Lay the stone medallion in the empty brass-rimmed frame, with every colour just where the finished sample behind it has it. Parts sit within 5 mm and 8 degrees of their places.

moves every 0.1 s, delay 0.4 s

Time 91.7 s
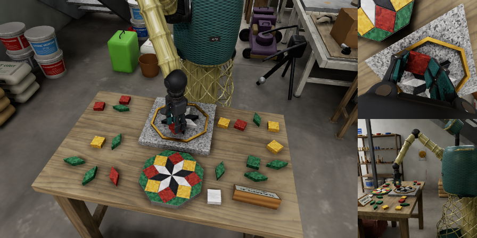C544 R492689438500600500444500583049e453538503

R502505504
R501505502
R501504500
R500502500500500500510
R500500500500500500506
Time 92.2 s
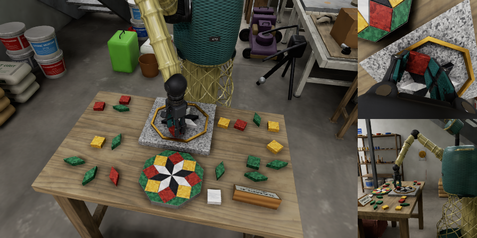C544 R493693439501600500444500583049e454540501

hold
hold
hold
hold
R507494501500499500500
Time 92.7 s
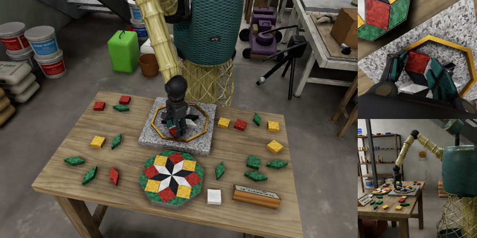C544 R493695439500600500444500583058e455541500

R516489502500498500500
R530490505500496500500
R542493506500494500513
R549495507500493501500
R552497508500492500500e535498495
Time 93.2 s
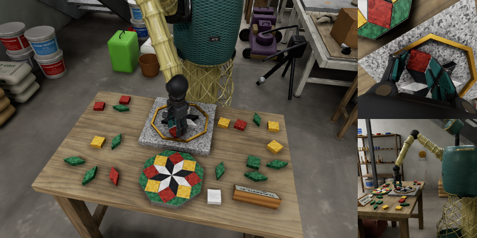C544 R495694440501600500443500582055e455540500

R553498508500490500500
R553499508500489500500
R553500507500489499500
R553501507500489499500
R552501508500489499500e531506494
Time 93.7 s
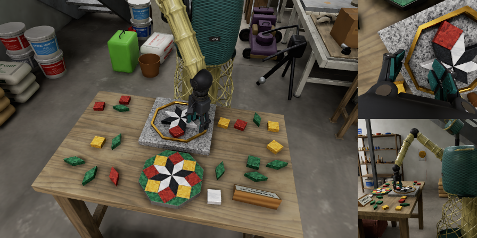C544 R519691443500600500433500574068e470538499

R552501508500488499500e531507495
R553501508500488500500
R553502508500488500500
R553502507500489499500
R553503508500489499500
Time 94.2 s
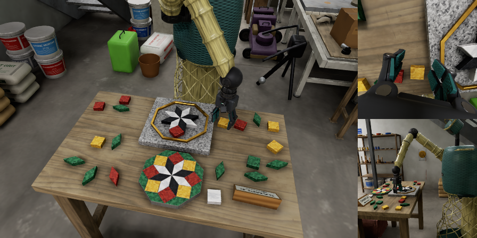C544 R548691448500600500418500558068e488540496

R553503508500489499500e533513496
R552504508500490500500
R552505507500491500500e526520492
R549506507500491499500e518524489
R542506506500493499500e519520493
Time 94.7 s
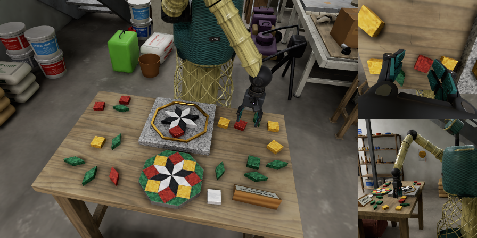C544 R578692452500600501408499538068e505546493

R535506505500495499500e519516496
R526505505499497499500e510515494
R516504503e500515492
R506502500500499499500
R501501500
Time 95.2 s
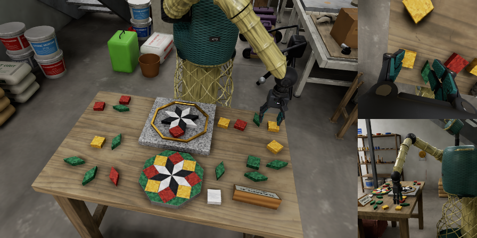C544 R604695456499600501403499523068e520556489

R501499501500500500500
hold
hold
hold
hold
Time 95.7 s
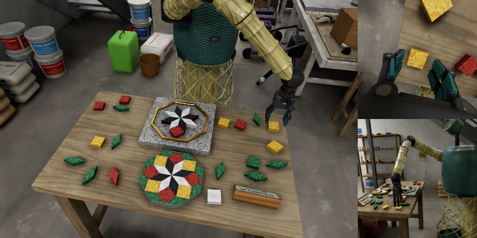C544 R610697457500600501402500520068e522563487

R499504499
R499509498
R499513499500499500500
R499514499
R500511500
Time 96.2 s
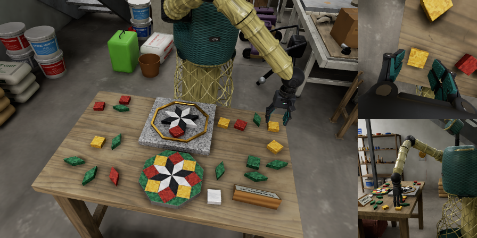C544 R610697457500600501402500521068e522562487

R500508500
R500505500
hold
hold
R500500501500500500471
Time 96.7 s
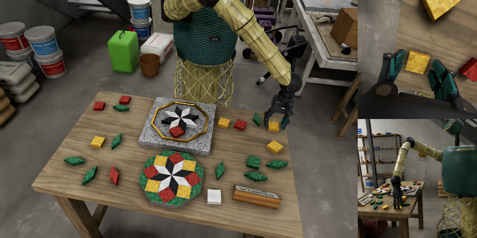C544 R610703457500600501402500520068e524566485

hold
hold
hold
R500500500
hold
hold
